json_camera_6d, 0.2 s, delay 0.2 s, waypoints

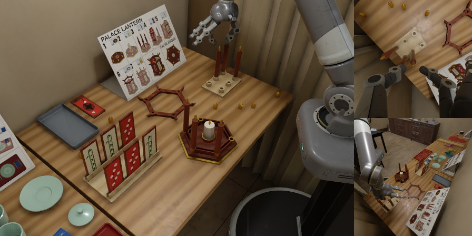R 192 -341 1427, -2 72 69, -98 12 -16, 33, tips 0 -29 176, 30 124 157, 0 27 178, -30 125 157. Base. Camera 969, 2 -72 -69
{"arm": {"position": [0.192, -0.341, 1.427], "rotation": [0.205, 0.681, -0.703, -0.978, 0.125, -0.165], "gripper": 0.033, "thumb": [0.000, -0.029, 0.176], "index": [0.030, 0.124, 0.157], "middle": [0.000, 0.027, 0.178], "ring": [-0.030, 0.125, 0.157]}, "base": [0.000, 0.000, 0.000]}

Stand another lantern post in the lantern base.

{"arm": {"position": [0.190, -0.307, 1.459], "rotation": [0.205, 0.682, -0.702, -0.978, 0.125, -0.164], "gripper": 0.033, "thumb": [0.000, -0.029, 0.176], "index": [0.030, 0.124, 0.158], "middle": [0.000, 0.027, 0.178], "ring": [-0.030, 0.125, 0.156]}, "base": [0.000, 0.000, 0.000]}
